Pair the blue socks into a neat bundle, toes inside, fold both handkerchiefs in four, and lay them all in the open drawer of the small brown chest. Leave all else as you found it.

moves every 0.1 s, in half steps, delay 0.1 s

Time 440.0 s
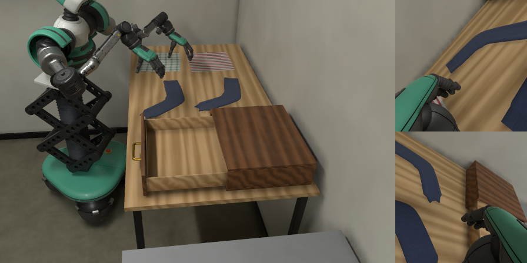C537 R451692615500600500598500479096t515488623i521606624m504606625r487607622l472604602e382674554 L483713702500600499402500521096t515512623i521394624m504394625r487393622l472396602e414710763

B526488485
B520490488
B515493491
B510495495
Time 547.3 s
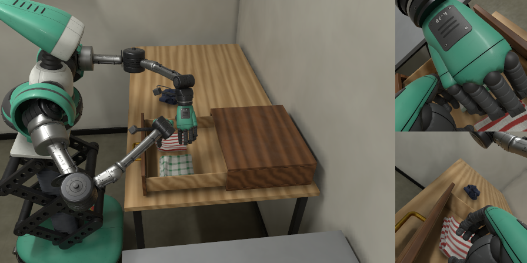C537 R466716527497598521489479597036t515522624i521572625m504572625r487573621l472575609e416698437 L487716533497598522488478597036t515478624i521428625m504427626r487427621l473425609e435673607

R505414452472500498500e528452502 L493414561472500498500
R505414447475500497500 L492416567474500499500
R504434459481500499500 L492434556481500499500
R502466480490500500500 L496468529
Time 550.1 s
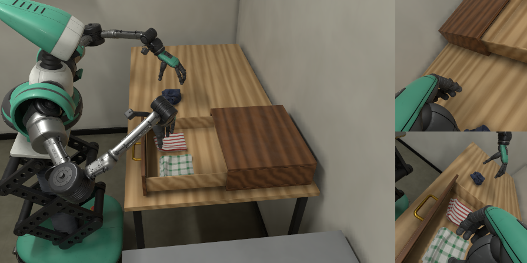C537 R470694495499600500489500599037t515521624i521573625m504573625r487573621l472575609e415683431 L472707628500600500403500523093t514507624i521399626m504399626r487399622l472400605e377672674

R501498491 L487538574500472500500
L488546565500478500500
L490550559500480500500
R500500500 L491548555503482500500
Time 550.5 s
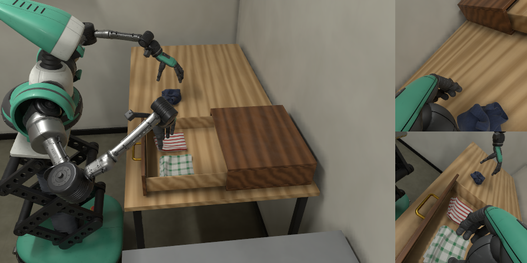C537 R470694494499600500489500599037t515521624i521573625m504573625r487573621l472575609e414683431 L470715643500600500400500504093t514507624i521399626m504399626r487399622l472400605e368672675

L493532534500488500500
L496512512500496500500
hold
hold
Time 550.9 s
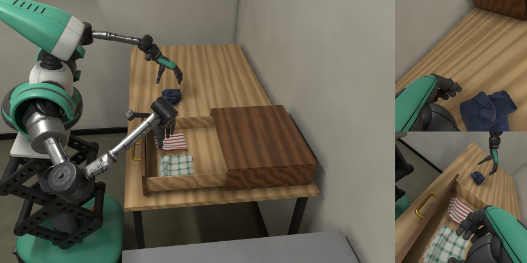C537 R470694494499600500489500599037t515521624i521573625m504573625r487573621l472575609e414683431 L469721649500600500400500496093t514507624i521399626m504399626r487399622l472400605e364672676

hold
hold
L501498498
hold
hold
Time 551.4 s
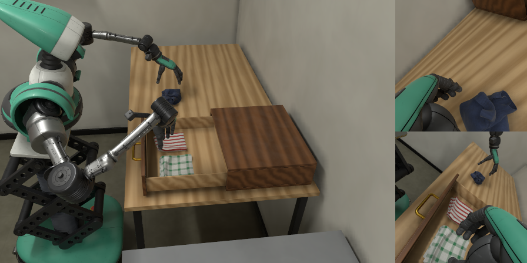C537 R470694494499600500489500599037t515521624i521573625m504573625r487573621l472575609e414683431 L469721648500600500400500497093t514507624i521399626m504399626r487399622l472400605e364672676

L500500500
hold
L502508501t501503499i500497499m500496499r500496500l500497498
L508544503t501505499i500495499m500494500r500494500l500495497
L513584506m500495500
L510594507r500498500l499496498
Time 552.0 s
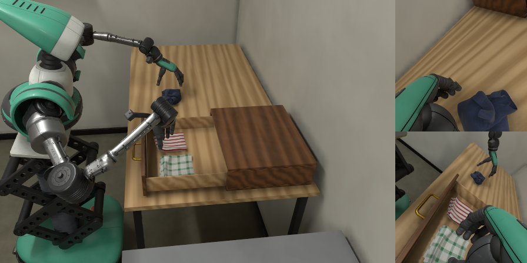C537 R470694494499600500489500599037t515521624i521573625m504573625r487573621l472575609e414683431 L470726649499600500400499497096t515511623i521396625m504395625r487394622l473399604e365672676

L505576503
L500550500
L498530499
L498514499
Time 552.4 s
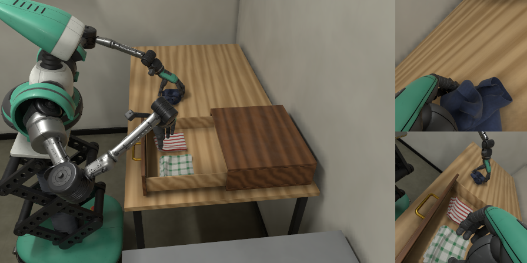C537 R470694494499600500489500599037t515521624i521573625m504573625r487573621l472575609e414683431 L471741650499600500400499497096t515512623i521394624m504394626r487393622l472396602e368676675

L500508500t500493501i500506501m500503499r500503500l500502501
Lt500490501i500509501m500505499r500505500l500503502
Lm500505500
L497502500t499493500i500506500m500506500r500504500
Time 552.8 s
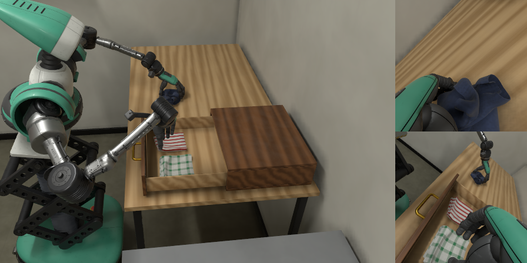C537 R470694494499600500489500599037t515521624i521573625m504573625r487573621l472575609e414683431 L471742649500600500400500497090t516504624i521402625m504397625r487397622l472398604e368676675

L497504500t499493500i500506500m500506500r500504500l500503502
L498506499t500493500i500506500m500506500r500504500l500503502
L500506500t500493500i500506500m500507501r500504500l500503502
Lt500492500i500506500m500507501r500504500l500503502
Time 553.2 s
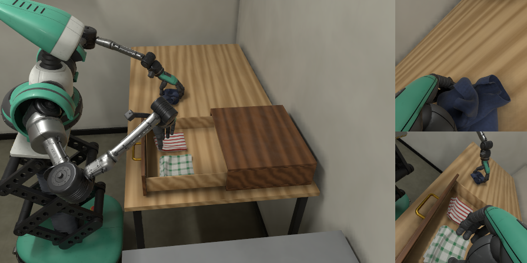C537 R470694494499600500489500599037t515521624i521573625m504573625r487573621l472575609e414683431 L471742649500600500400500497078t515498624i521407625m504402624r487402622l472401605e368676675

Lt500492500i500506500r500504500l500504502
Lt500493500i500506500r500504500
Lt500494500i500506500m500505500r500504500l500505502
L497506500t500494500i500506500m500505500r500505500
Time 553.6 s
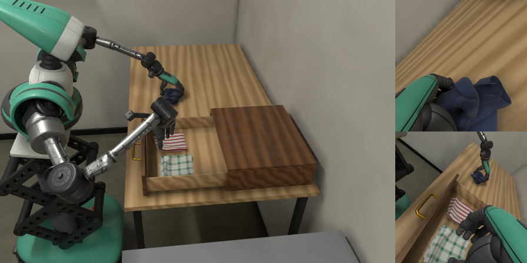C537 R470694494499600500489500599037t515521624i521573625m504573625r487573621l472575609e414683431 L471742649500600500400501497068t515493624i521414625m504405625r487406622l472406607e368676675

Li500506500m500505500r500505500l501505501
Lt500494500m500505500r500505500l501505501
Li500506500m500505500r500505500l500505500
Lm500505500r500505500l500505500
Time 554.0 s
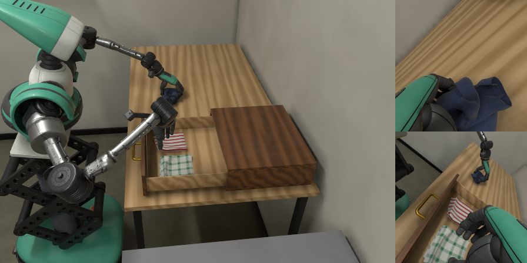C537 R470694494499600500489500599037t515521624i521573625m504573625r487573621l472575609e414683431 L471742649500600500400500497061t515490624i521417625m504410625r487412622l473413609e368676675

L499504502t501495500m500505500r500505500l500505500
Li500505500m500505500r500505500l500505500
L499506502i500505500m500505500r500505500l500505500
Lt500496500i500505500m500505500r500505500l500505500
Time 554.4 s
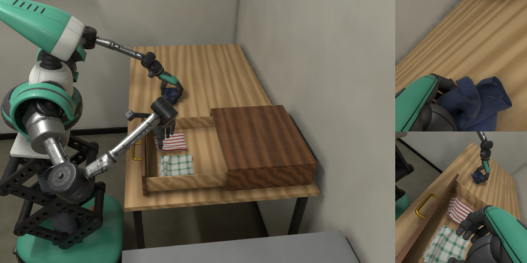C537 R470694494499600500489500599037t515521624i521573625m504573625r487573621l472575609e414683431 L471742649500600500400500497054t515487624i521419625m504416625r487417622l473418609e368676675

Li500505500m500505500r500505500l500505500
Lt500495500m500505500r500505500l500505500
Li500505500m500505500r500505500l500505500
L498506499m500505500r500505500l500505500
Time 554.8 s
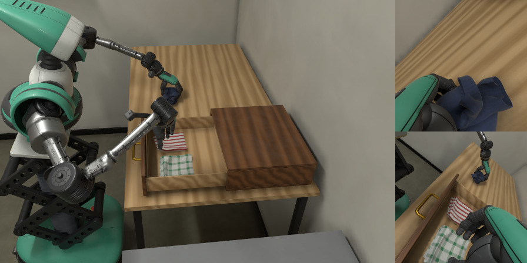C537 R470694494499600500489500599037t515521624i521573625m504573625r487573621l472575609e414683431 L471742650500600500400500497049t515485624i521421625m504422625r487424622l473425609e368676675

Lt500495500i500505500m500505500r500506500l500505500
Lm500505500r500506500l500505500
Lt500495500i500505500m500505500r500506500l500505500
Lt500495500i500505500m500505500r500506500l500505500
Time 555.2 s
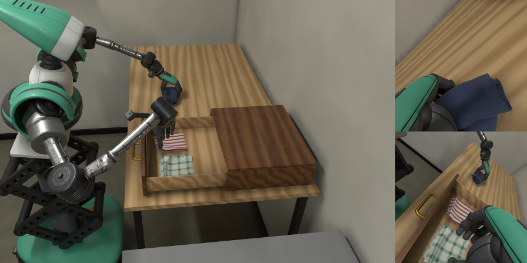C537 R470694494499600500489500599037t515521624i521573625m504573625r487573621l472575609e414683431 L471742649500600500400500497043t515484624i521423625m504428625r487430622l472432609e368676675

L499504502t500495500i500505500m500505500r500506500l500505500
Lt500495500i500505500m500505500r500506500l500505500
L499506502t500494500i500506500m500505500r500506499l500505500
Lt500494500i500506500m500505500r500506499l500505500
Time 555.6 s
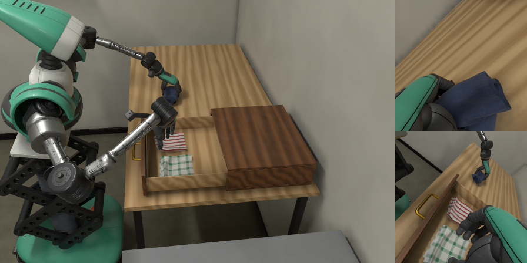C537 R470694494499600500489500599037t515521624i521573625m504573625r487573621l472575609e414683431 L471742649500600500400500497036t515481625i521426626m504433625r487437622l472438609e368676675

Lt500494500i500507500m500505500r500506500l500505500
Lt500493500i500507500m500505500r500505500l500505500
Lt500493500i500508500m500506500r500506500l500505500
Lt500492499i500509499m500506499r500506499l500506500
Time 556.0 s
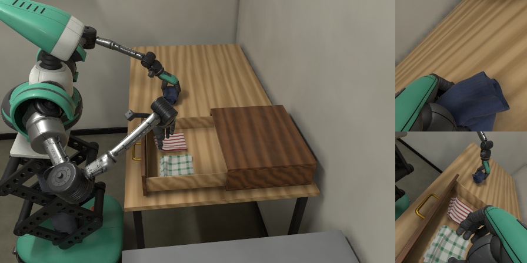C537 R470694494499600500489500599037t515521624i521573625m504573625r487573621l472575609e414683431 L471742650501600500400501497028t516477625i521430626m504438626r487443622l472444609e368676675

Lt499491499i500510499m500506499r500506499l501506500
Lt499496499i500509499m500506499r501506500l501505500
L498506499i500508499m500505500r501506500
Li500508499m500506500
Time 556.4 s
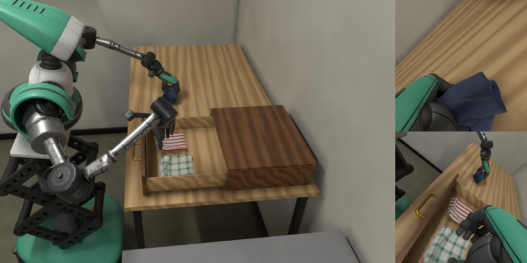C537 R470694494499600500489500599037t515521624i521573625m504573625r487573621l472575609e414683431 L471742650500600500400500497019t516475625i522437626m504444626r487448622l472450610e368676675

Li499508499m500506499r500504499
Li499508499m500507499
Li499508499m501507499
Li500508499
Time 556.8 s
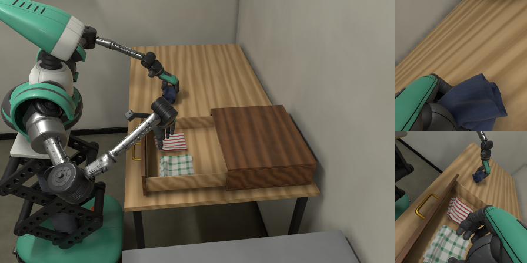C537 R470694494499600500489500599037t515521624i521573625m504573625r487573621l472575609e414683431 L471742649500600500400500497017t515477625i521442626m503448626r487452622l473451609e368676675

Li500508499m501503499
Lt500492499i500505499
Lt500485498i499506498m500504498
L497506500t500480496i499509496m500506497
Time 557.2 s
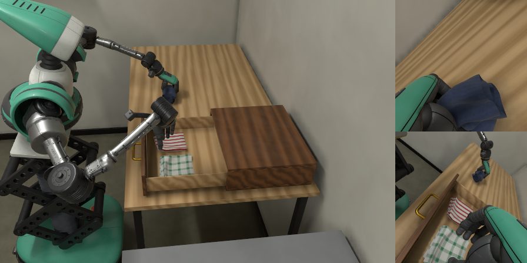C537 R470694494499600500489500599037t515521624i521573625m504573625r487573621l472575609e414683431 L471742649500600500400500497015t516478625i521446627m504449626r487452622l473451609e368676675

Lt501477495i499511496m500507497
hold
hold
Lt501478494i499511496m501507497
Lm501508497
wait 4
L503472492
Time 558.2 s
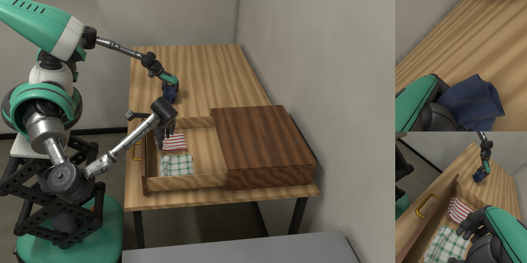C537 R470694494499600500489500599037t515521624i521573625m504573625r487573621l472575609e414683431 L471742649500600500400500497012t516475625i521447626m503451626r487452622l473451609e368676675

L507438480
L512414472i499512496
L512414469
L514416466t500478494
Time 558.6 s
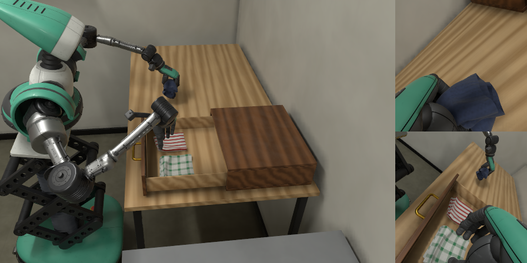C537 R470694494499600500489500599037t515521624i521573625m504573625r487573621l472575609e414683431 L473730645500600500400500497012t516475625i520446627m503450627r487452622l473451609e369675675

L517420458
R500500500 L520428443500498500500t501477494
L524438428500498497500
L528452415500498497500
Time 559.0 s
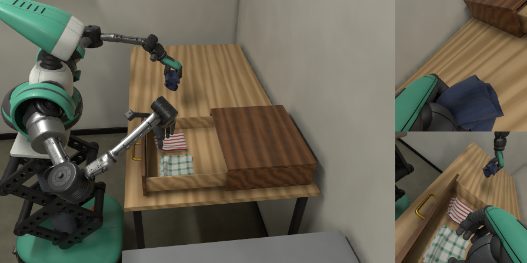C537 R470694494499600500489500599037t515521624i521573625m504573625r487573621l472575609e414683431 L476716637500600500400500496011t516475625i520447626m503450627r487452622l473451609e375675674

L531468404500498497500e578504477
L534482397501496496500e584504468
L533492394e586508461
L534496392501498496500e587510453
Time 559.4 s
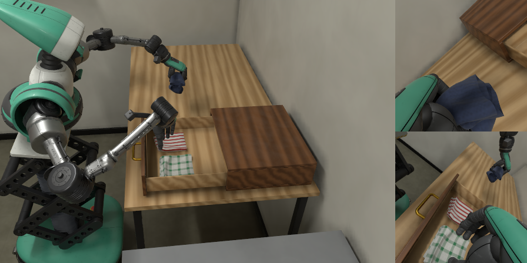C537 R470694494499600500489500599037t515521624i521573625m504573625r487573621l472575609e414683431 L483708616503600501400503494011t516475625i520447626m503450627r487452622l473451609e390676670

L533500391499498494500e584510447
L534498392499496494500e581506440
L532498393501496496500e577506432
L532498393501496496500e575502425
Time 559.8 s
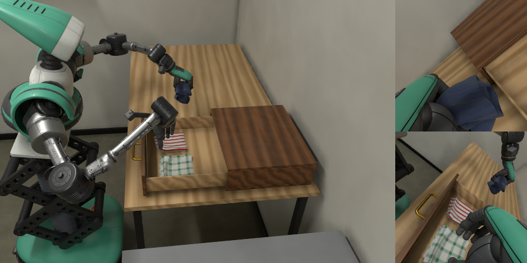C537 R470694494499600500489500599037t515521624i521573625m504573625r487573621l472575609e414683431 L490708594506600501400506492011t515475625i520447626m503450627r487452622l473451609e408678659

L533498391499498494500e568500421
L534500392499498494500e563498417
L533498394501498496500
L532502395501496496500
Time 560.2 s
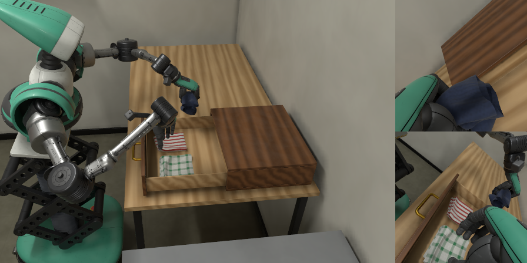C537 R470694494499600500489500599037t515521624i521573625m504573625r487573621l472575609e414683431 L498708571508600501401508490011t515475625i520447626m502450627r487452622l473451609e423678643

L530508399499496494500
L525530412499498494500
L518552432e516516443
L510570461e507520466
